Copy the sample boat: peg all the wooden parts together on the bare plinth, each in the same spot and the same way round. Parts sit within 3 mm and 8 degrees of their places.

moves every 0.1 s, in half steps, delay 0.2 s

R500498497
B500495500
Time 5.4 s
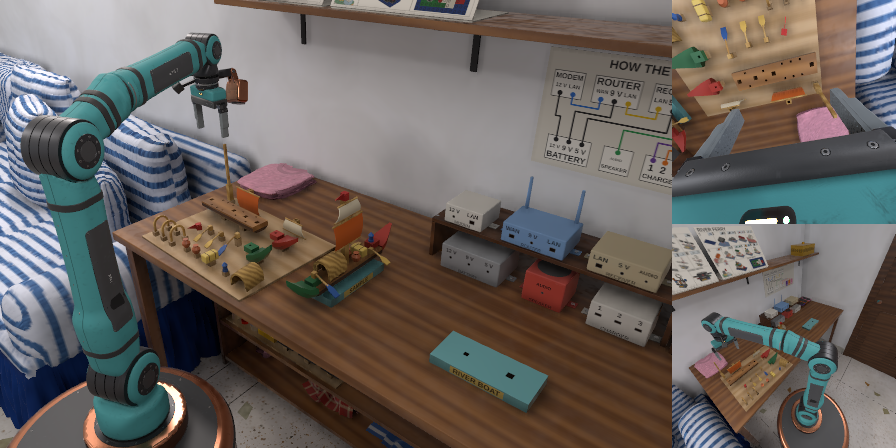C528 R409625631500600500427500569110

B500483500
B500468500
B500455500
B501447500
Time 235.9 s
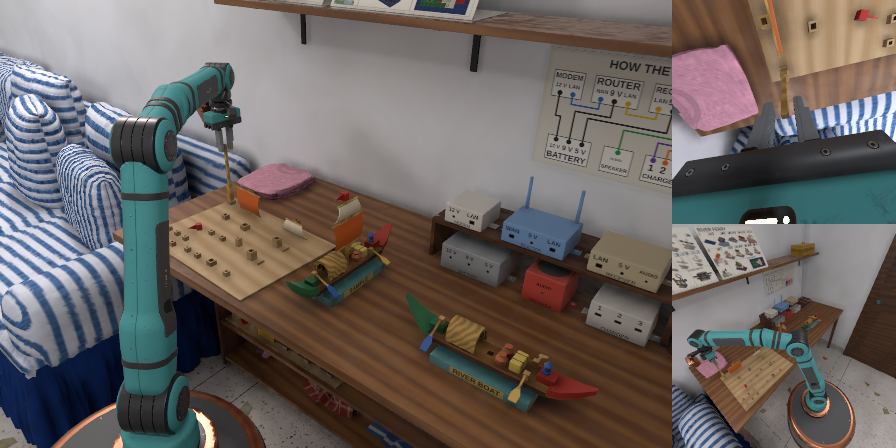C528 R410655663500600500431500427024

R500534497
R500522497
hold
hold
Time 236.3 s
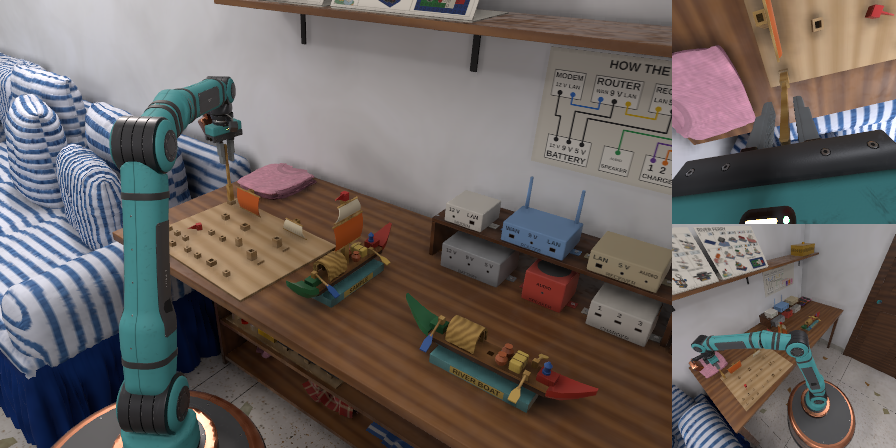C528 R410663663500600500431500427024

hold
R500498497500500500476
hold
hold
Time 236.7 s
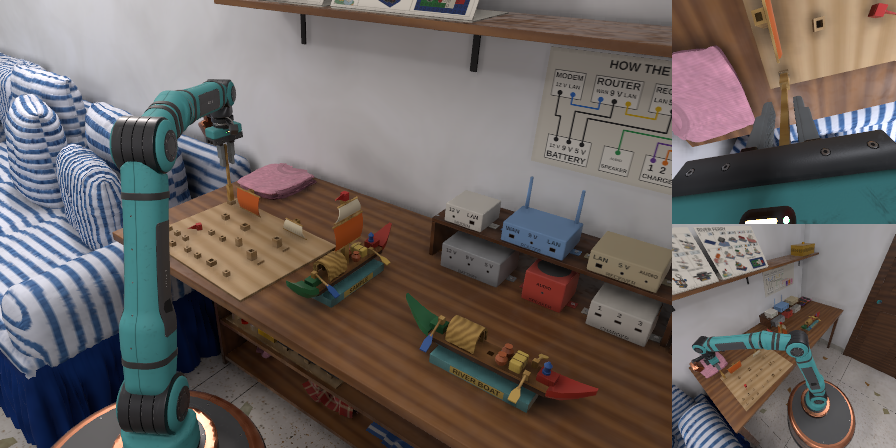C528 R410664664500600500431500427024

hold
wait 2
R500480497
R500462497
R503432494
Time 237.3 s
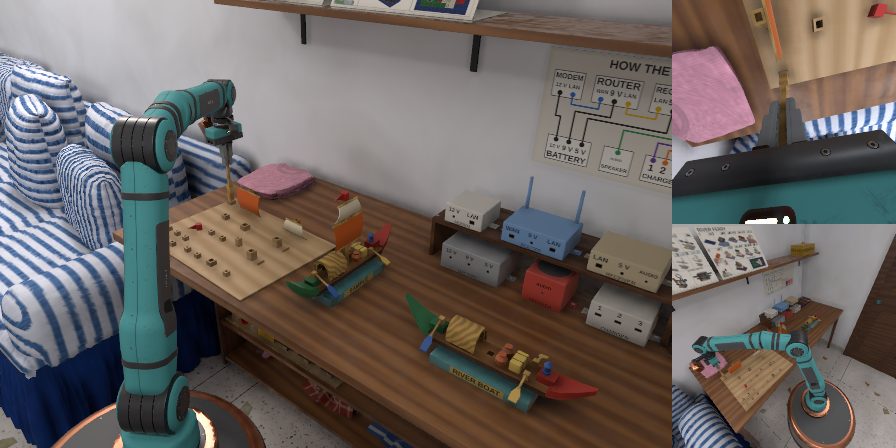C528 R410664663500600500431500427007

R505408490
R513386479
R522370468
R535366453
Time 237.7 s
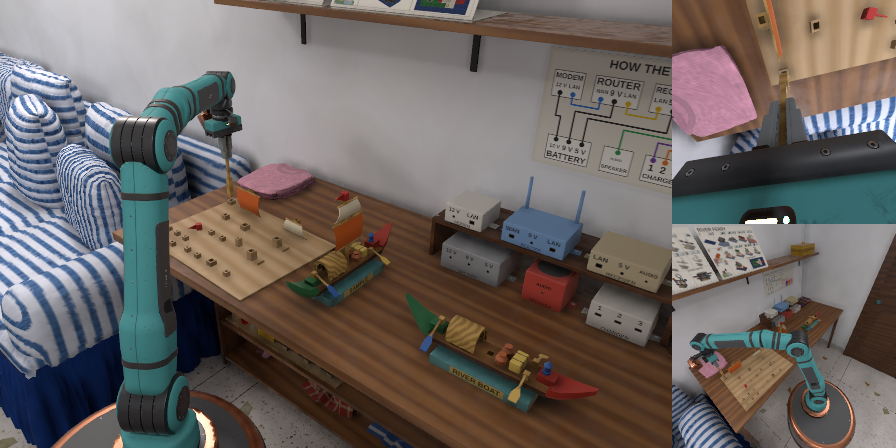C528 R411654663500600500431500427007

R547370439
R559382423
R566396410
R571410400
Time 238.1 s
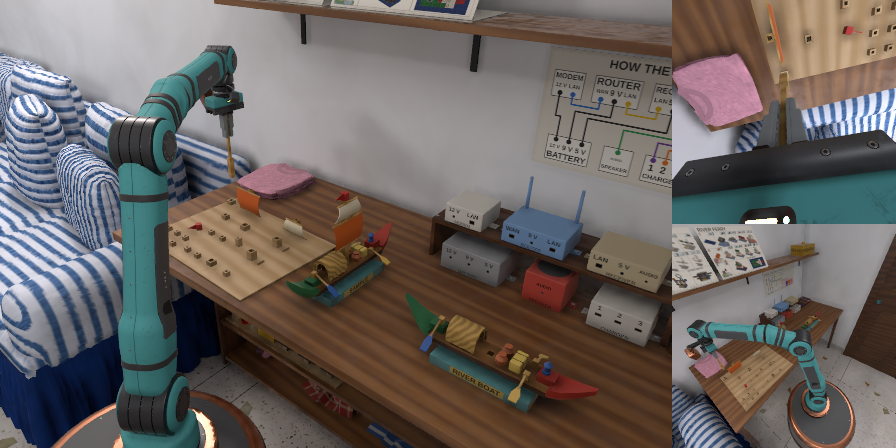C528 R416633656500600500431500427007

R575420393
R575430388
R577438383
R577444378
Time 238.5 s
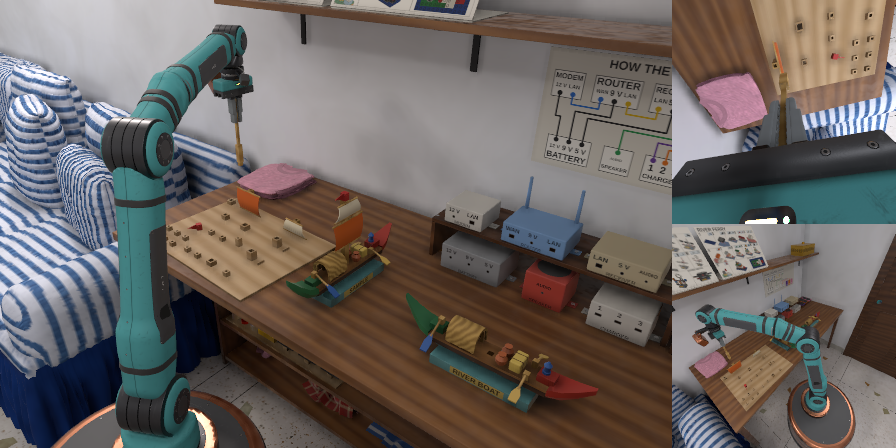C528 R428619640500600500431500427007

R579450376500498500500
R577456375
R577462372
R578466372
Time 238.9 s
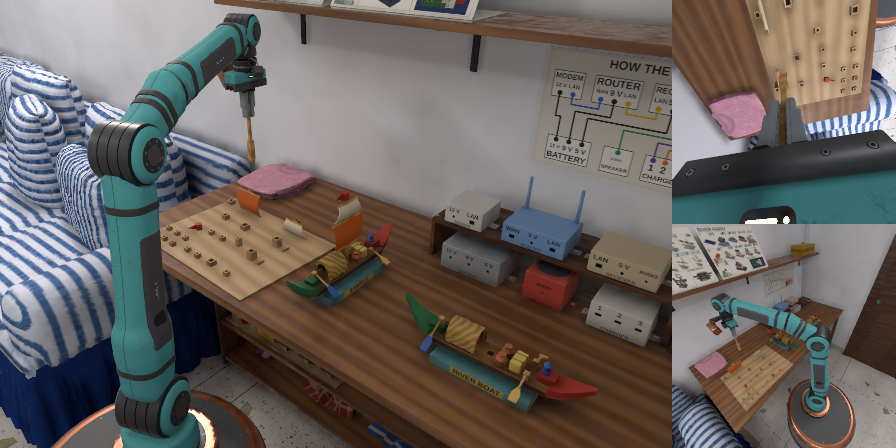C528 R440611622499600501432500427007

R578468373
R580470371
R580470371
R581472373
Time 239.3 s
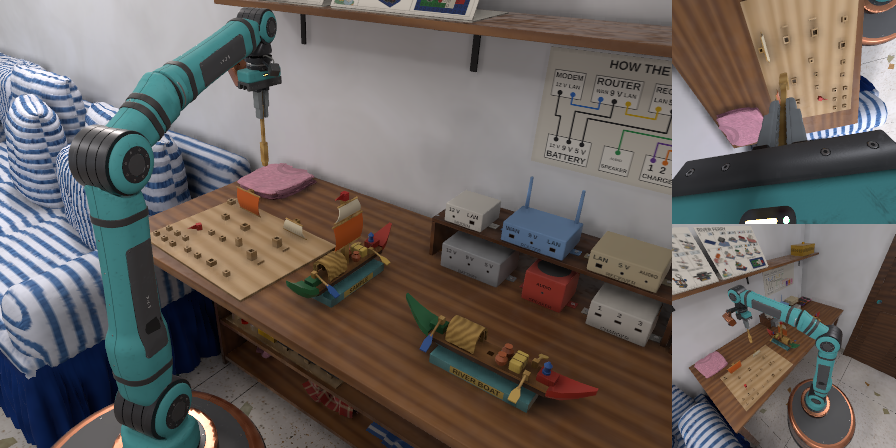C528 R453605602499600501432500427007

R581474373
R584478373497498497500
R585480374
R588482377
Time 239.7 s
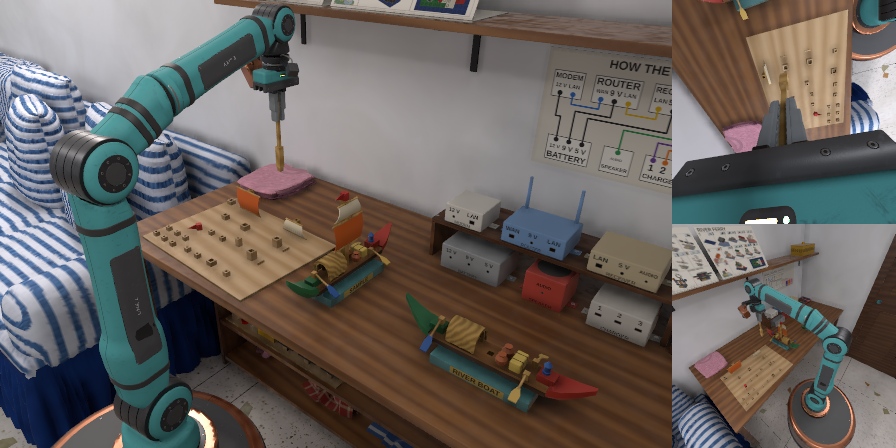C528 R466601582499600501432500426007

R592484378499500499500
R595488381
R598490381
R600494384
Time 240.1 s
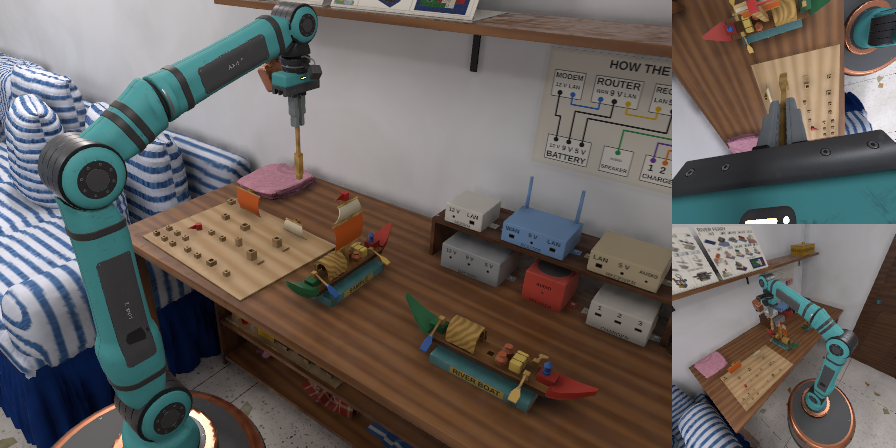C528 R480599562500600501433500426007

R602498386
R603500387
R606504390499498499500
R608506393
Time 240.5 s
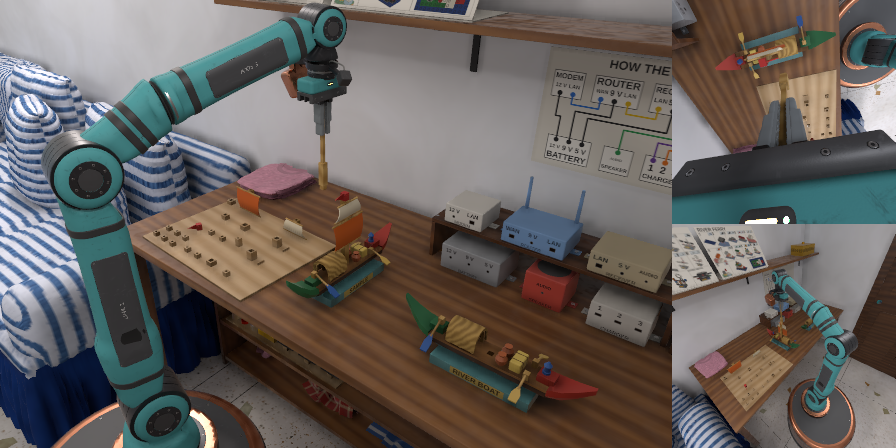C528 R496598544499600501433500426007

R610510395
R610510395
R612512397
R613514399
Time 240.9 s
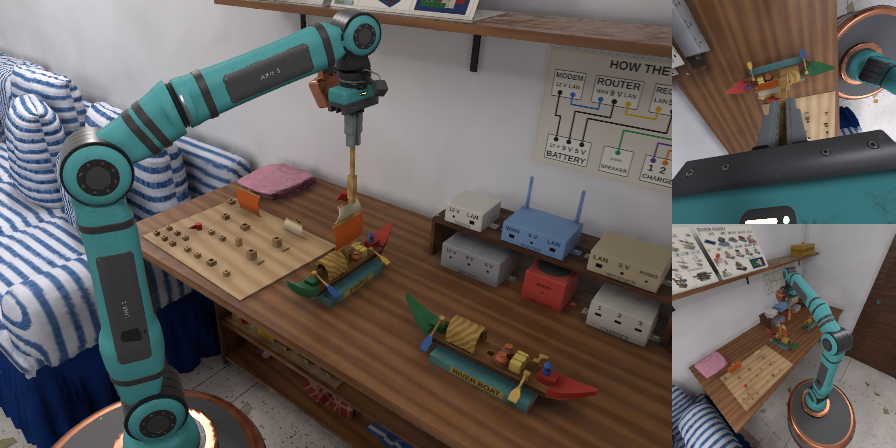C528 R513599527500600501433500425007

R615516397
R613518399
R613522399
R612526400499498499500
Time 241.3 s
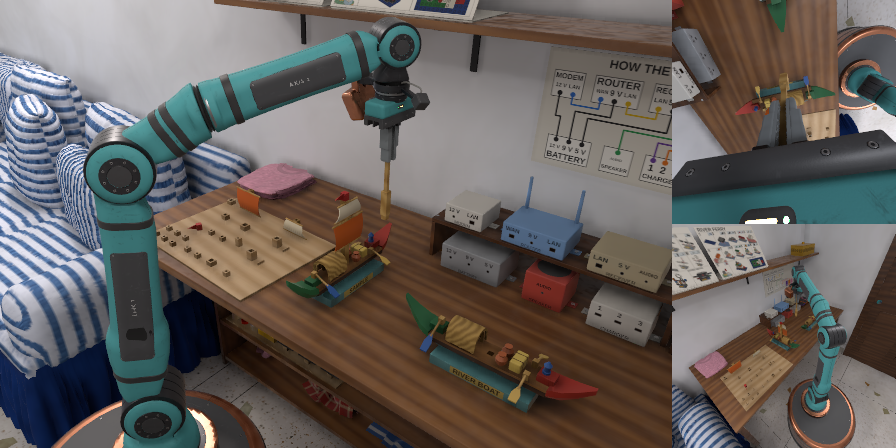C528 R531601511500600501434500425007

R610530401
R608536401
R604544403
R600552402
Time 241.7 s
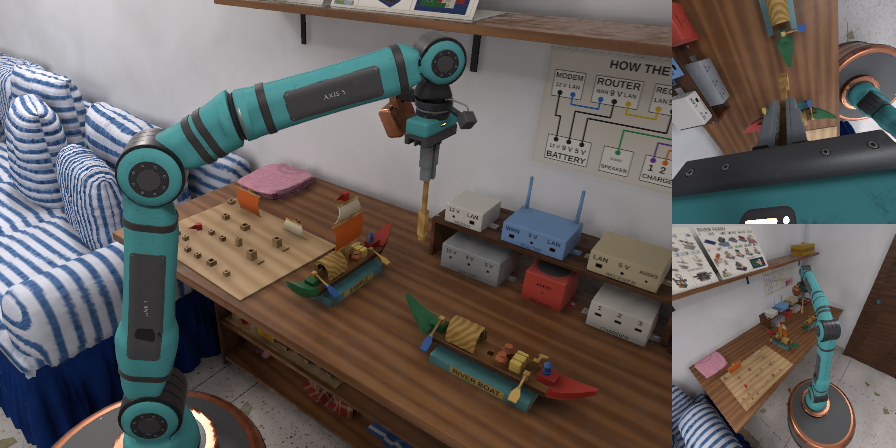C528 R549606495500600501434500425007

R594562404
R587574408
R578588416
R567604425
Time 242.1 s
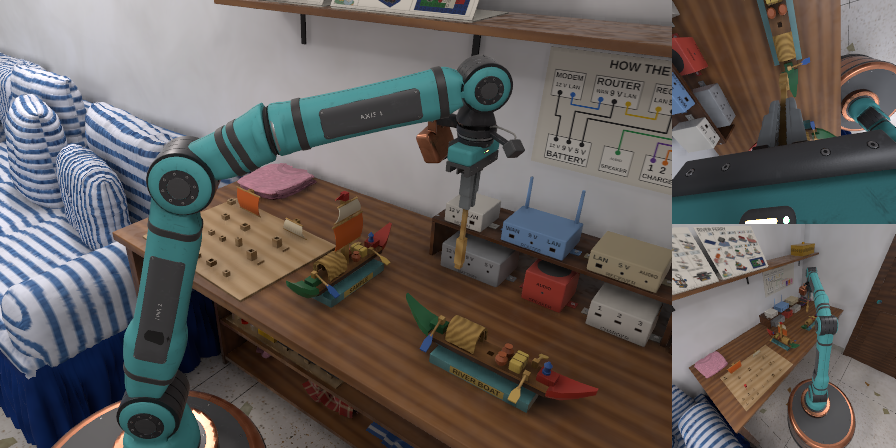C528 R566615479500600501434500425007

R554614437
R539618453
R522612467
R511596482
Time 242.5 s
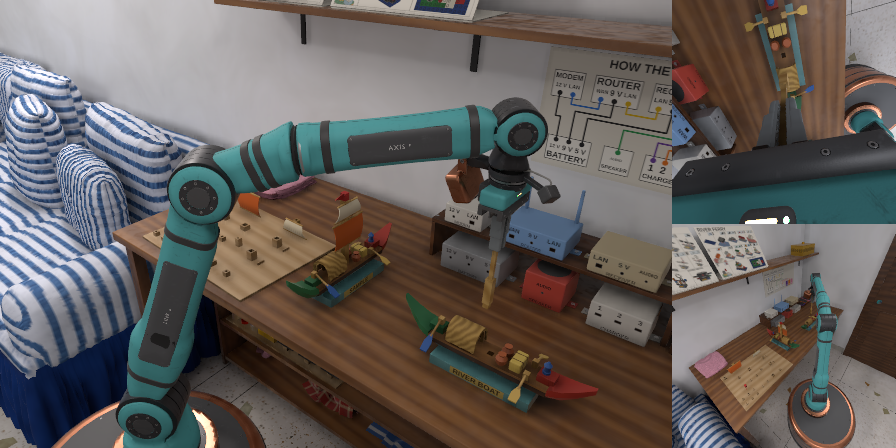C528 R577632468500600500434500425007

R503576492
R500550497
R499532498
hold
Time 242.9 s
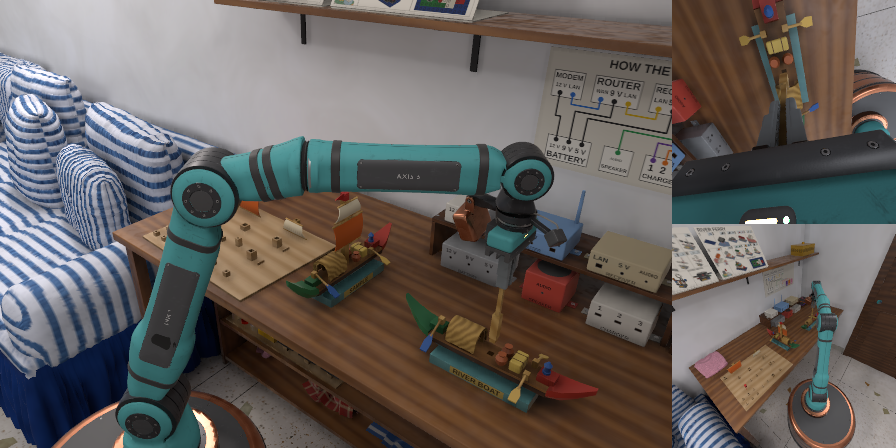C528 R579647465500600500434500425007

hold
hold
hold
hold
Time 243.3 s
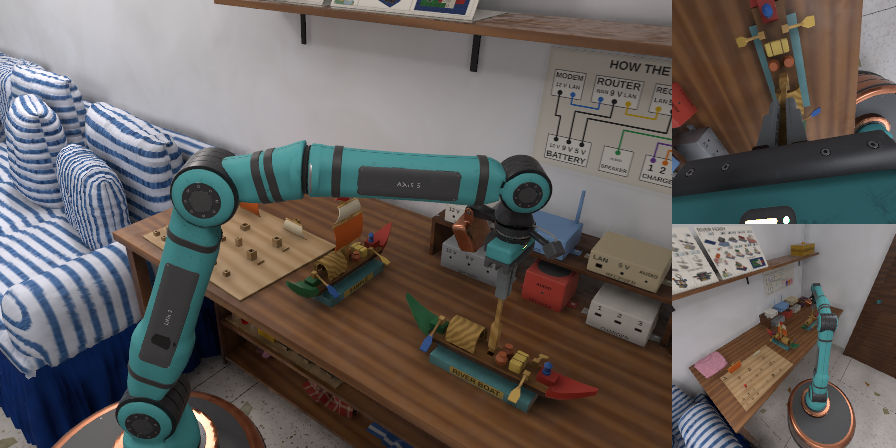C528 R579651464500600500434500425007

hold
R496498501
R494496502
hold
R494496502
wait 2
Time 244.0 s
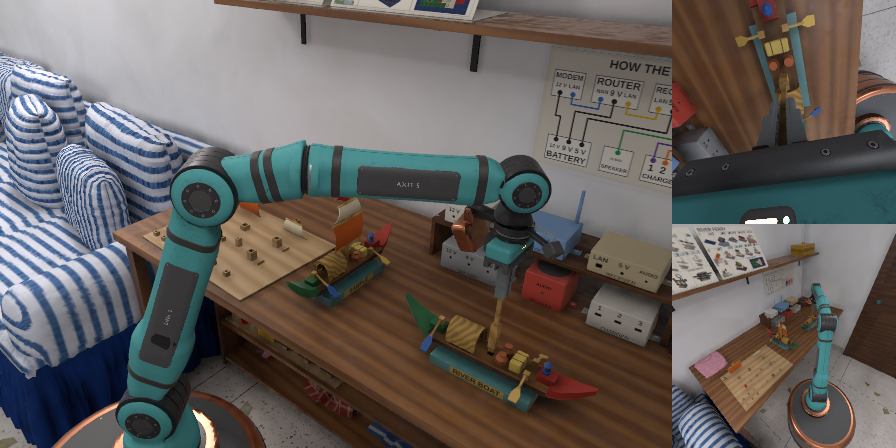C528 R579651465500600500434500425007

hold
R497502500
R499506498
R499508498
R497510500
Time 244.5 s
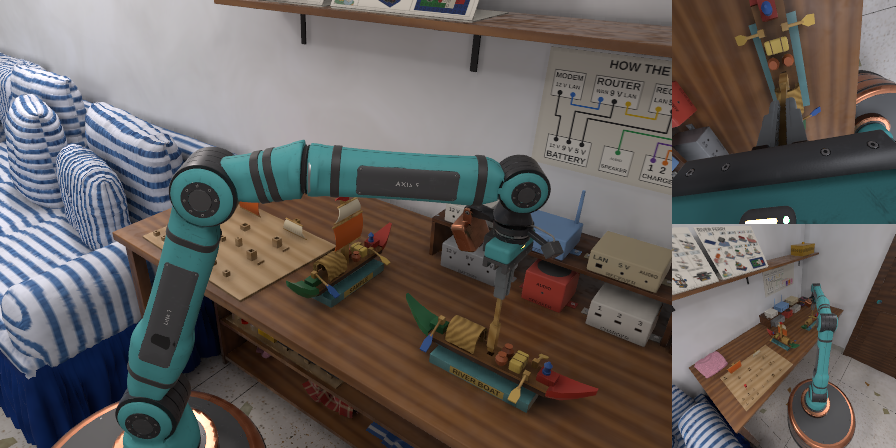C528 R579651465500600500434500425007

R497510500
R497508500
R497504500
hold
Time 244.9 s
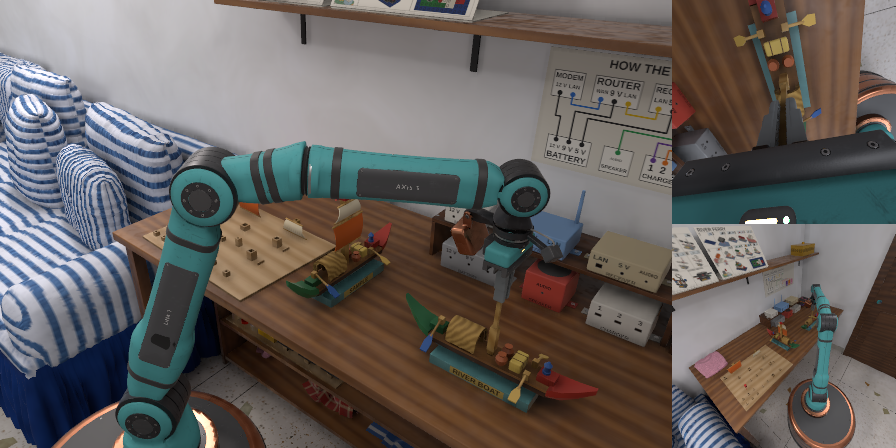C528 R579653465500600500434500425007

hold
hold
R497502500
R497506500
R497510500
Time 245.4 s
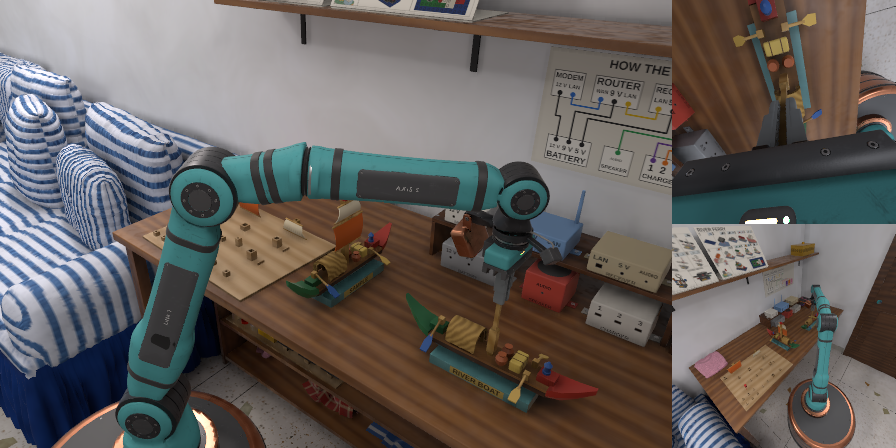C528 R579654465500600500434500425007

R497510500
hold
R497502500
hold
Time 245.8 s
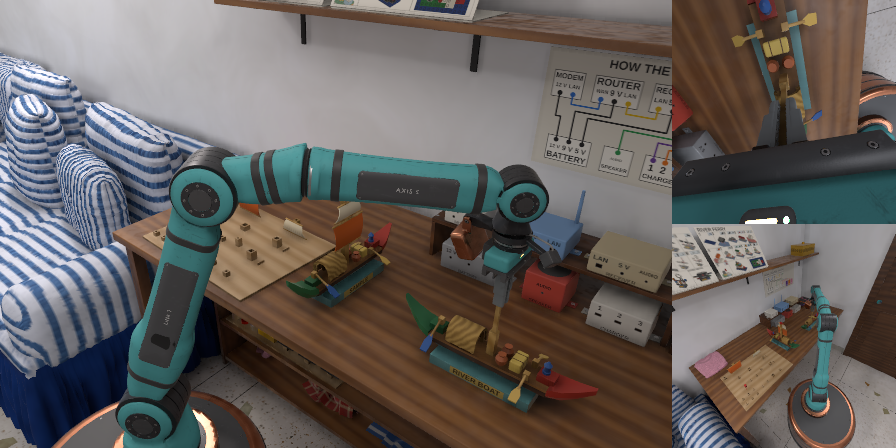C528 R579656465500600500434500425007

hold
R498502501500500500511
hold
hold
R497496500
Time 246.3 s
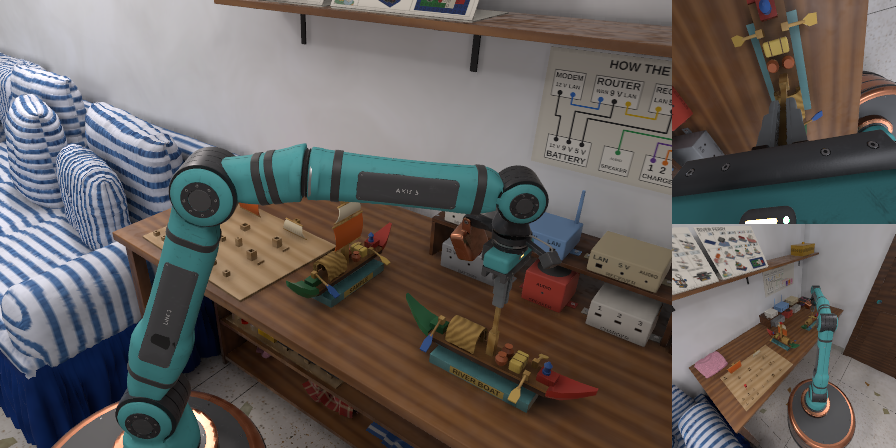C528 R579656465500600500434500425018

hold
hold
R497480500
R497462500
R497440500
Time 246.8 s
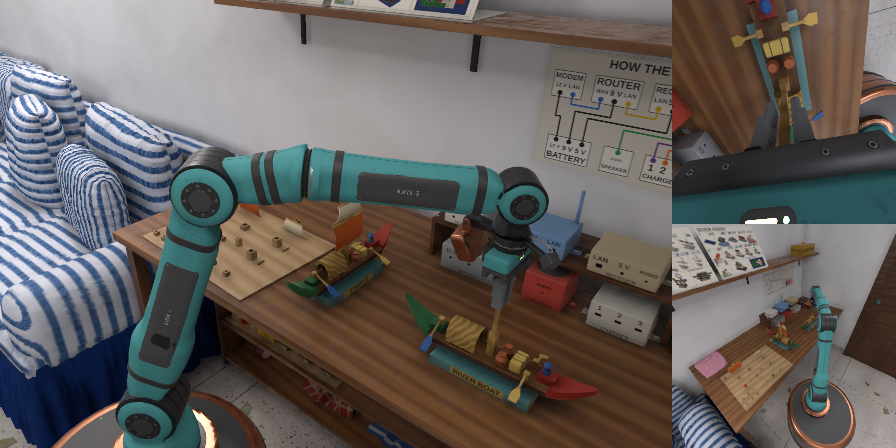C528 R579656465500600500434500425018

R497426500
R497412500
R496406501
R486416512
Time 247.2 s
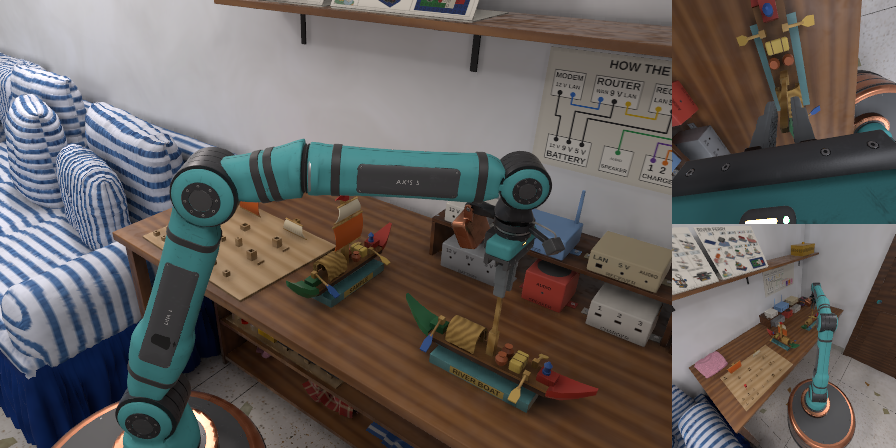C528 R579646465500600500434500425018

R474432528
R452456558
R433472585
R421488604
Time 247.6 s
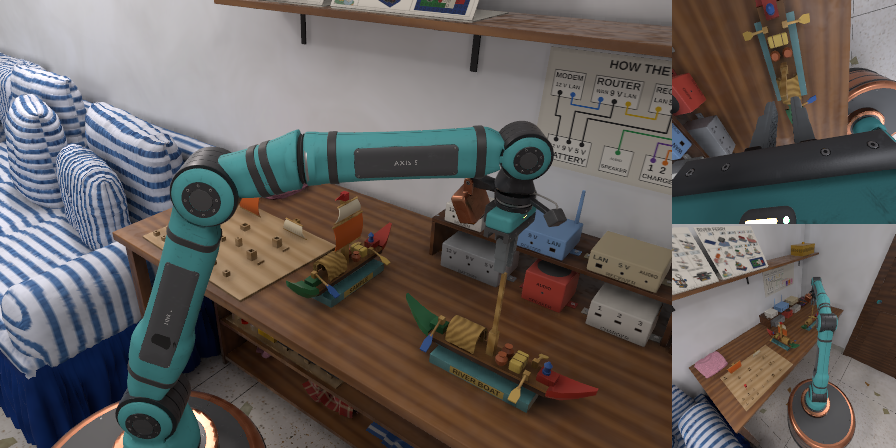C528 R576634469500600500434500425018

R416498613500500500518
R415502619
R417502623
R418500625
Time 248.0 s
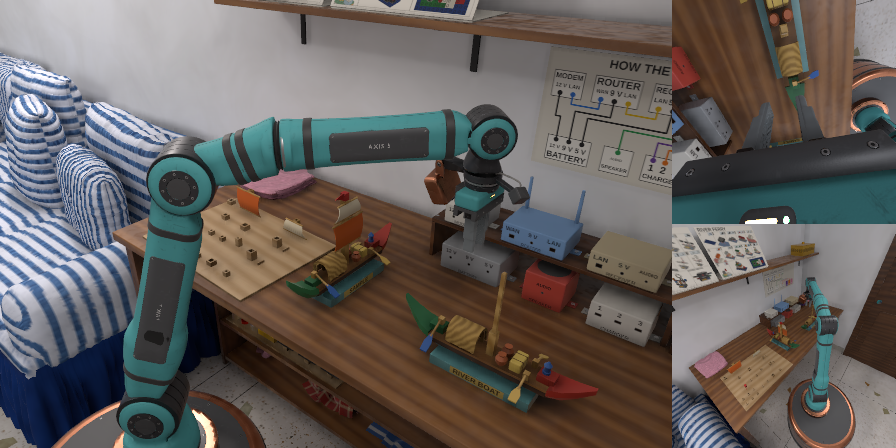C528 R564633486500600500434500425036

R419500626
R421498628
R422498629
R422496627
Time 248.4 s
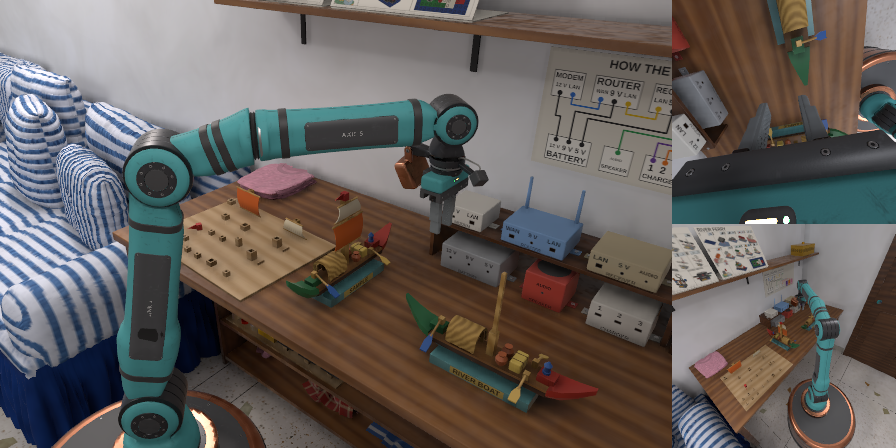C528 R551634506500600499434500425036

R422496627503502500500
R422498627
R420498627
R419502626
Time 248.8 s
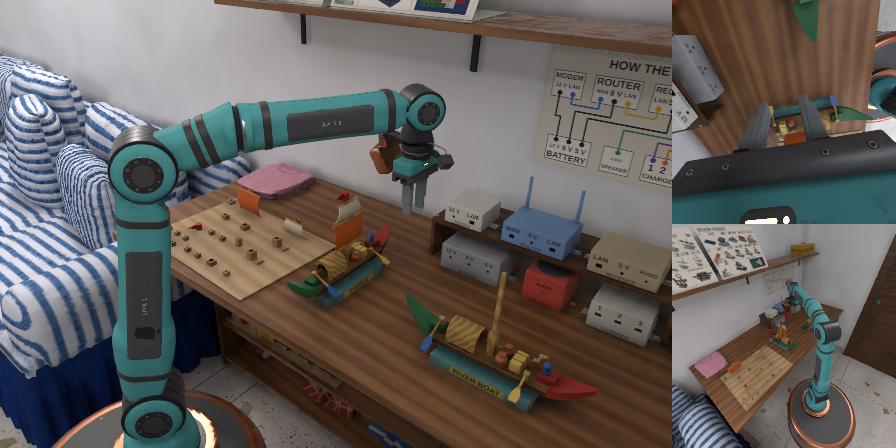C528 R539634527500600500434500425036

R416504626500500500500
R415506624
R414510623
R411514620501502501500
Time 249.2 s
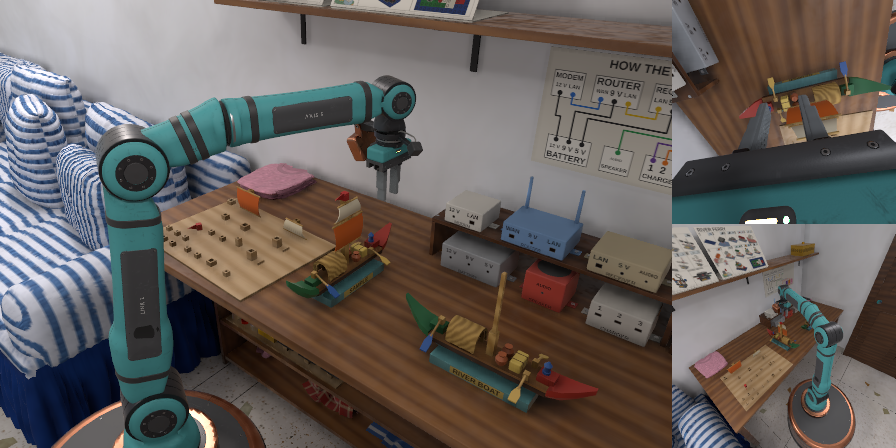C528 R527635547501600499433500425036

R408516617
R406518614
R402522610
R400526607
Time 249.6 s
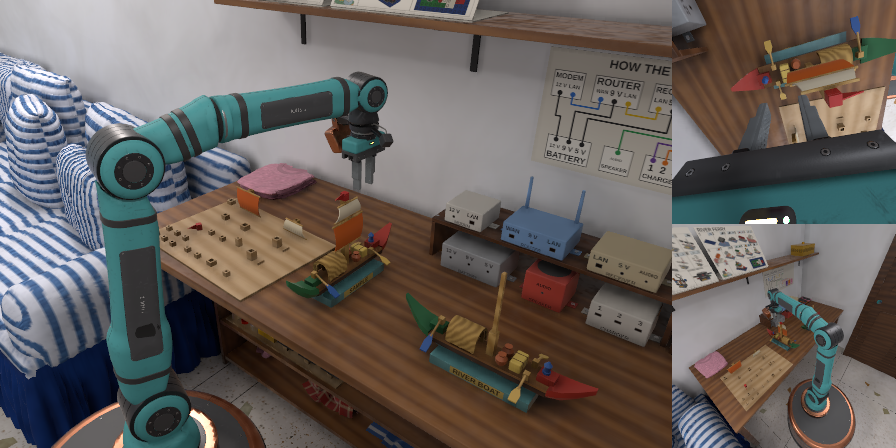C528 R512638566500600499433500426036

R399530606
R397534604
R396538600
R395540598
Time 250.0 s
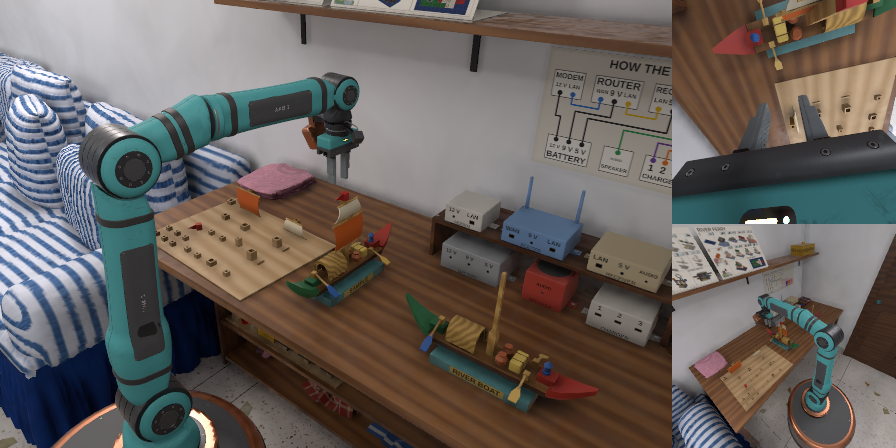C528 R497642583500600499433500426036

R393542597
R393542597503502500500
R394542594
R392542593
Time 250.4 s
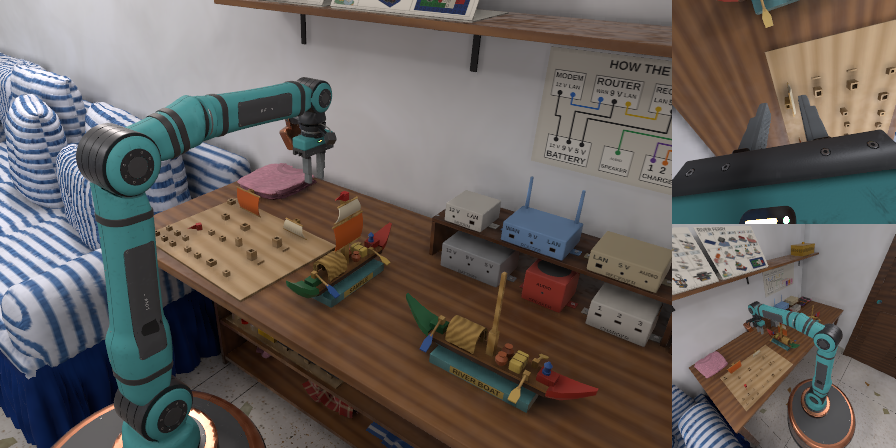C528 R480649599500600499432500426036

R393542593
R394542595501500501500
R394542595
R396542596
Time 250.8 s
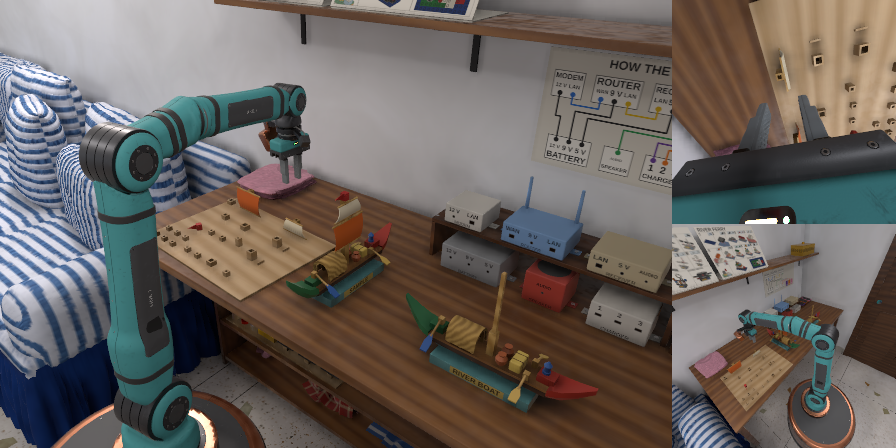C528 R463656614501600500432500427036

R396540596
R397538601
R400538601501502501500
R407540600
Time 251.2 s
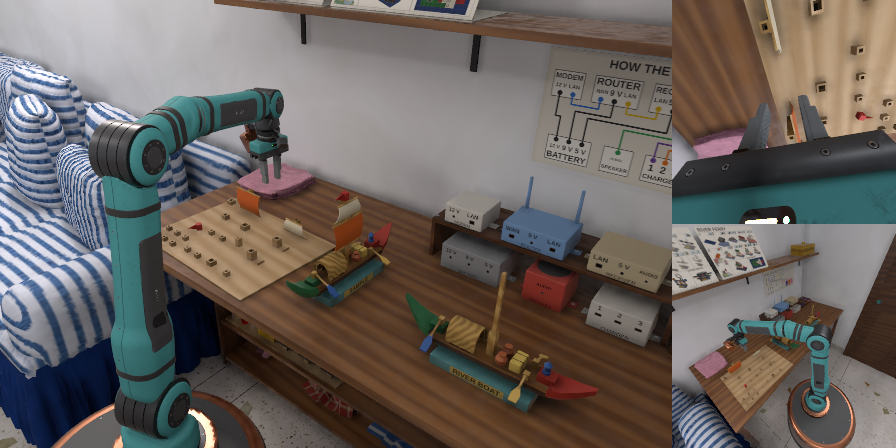C528 R446663629501600500432500427036

R416544592
R434546573
R455548551
R474540528
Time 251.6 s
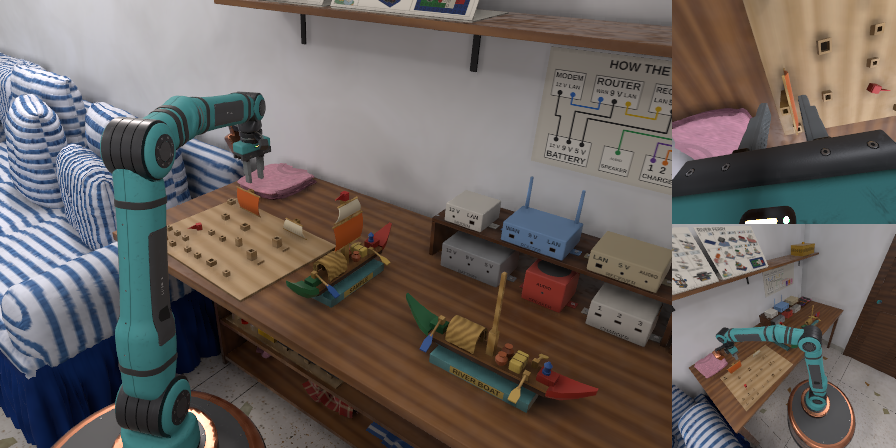C528 R432670644500600500431500427036

R487530512
R496516504
hold
hold
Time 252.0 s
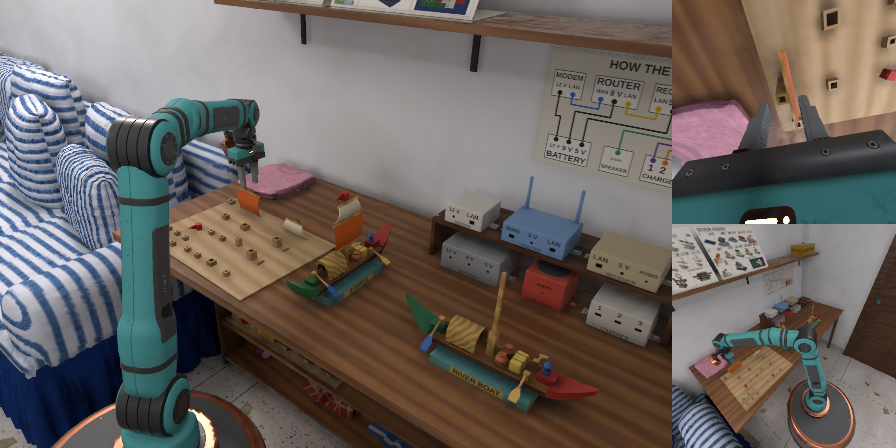C528 R429676648500600500431500427036

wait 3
R502498496
R503498494
hold
hold
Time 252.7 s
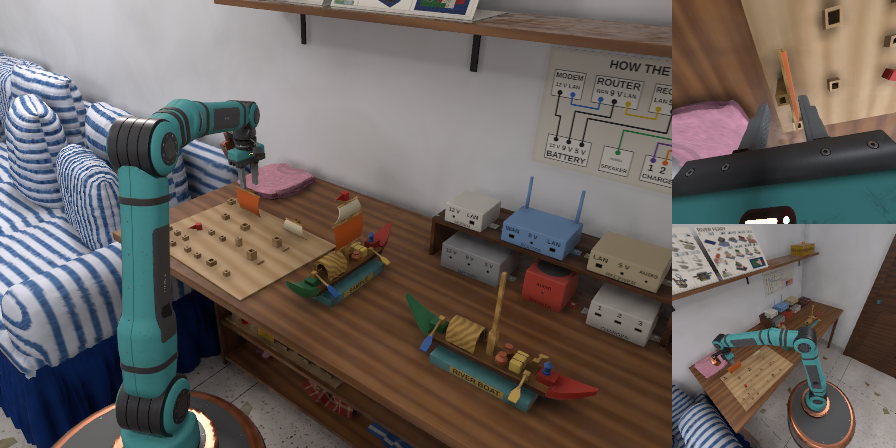C528 R429677648500600500431500427036

hold
R500512497
R500526497
R500530497
R500524497
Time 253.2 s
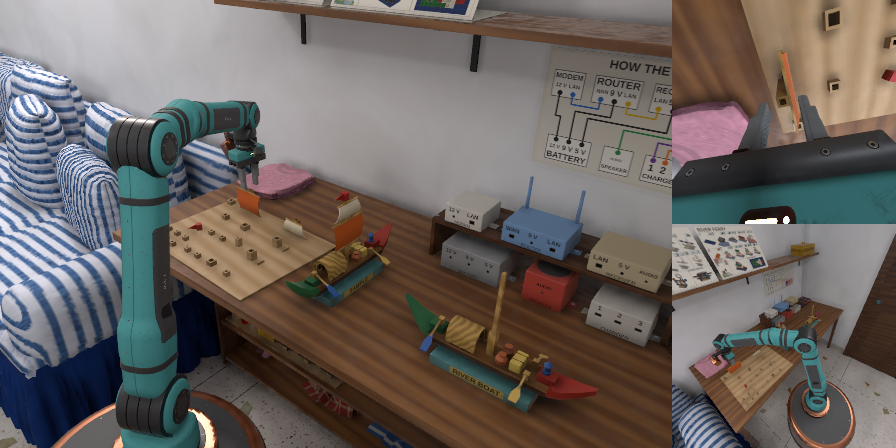C528 R430678648500600500431500427036

R500512497
hold
hold
R501498499500500500464
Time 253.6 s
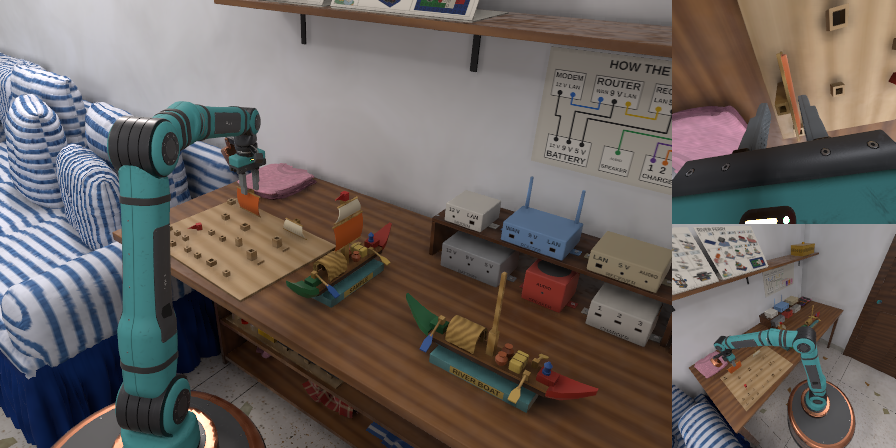C528 R430682648500600500431500427036

hold
hold
hold
hold
